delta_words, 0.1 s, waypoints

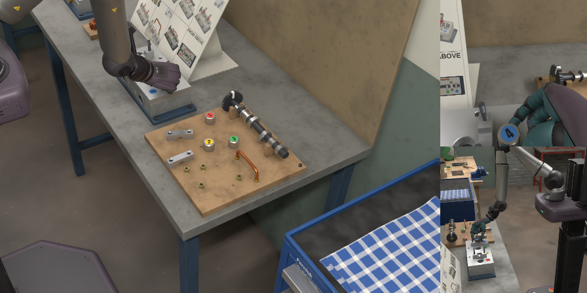R -126 888 1203, -8 82 57, 99 0 13, 13, tips 15 28 124, 15 67 125, 7 45 63, -10 42 56, -22 42 51. Base. Camera 971, 2 69 73, 100 -3 0

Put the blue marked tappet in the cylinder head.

R right 1 down 10 tipaway 0 close 13t502518494i503481494m500499500r500499501l501499501 B500500500
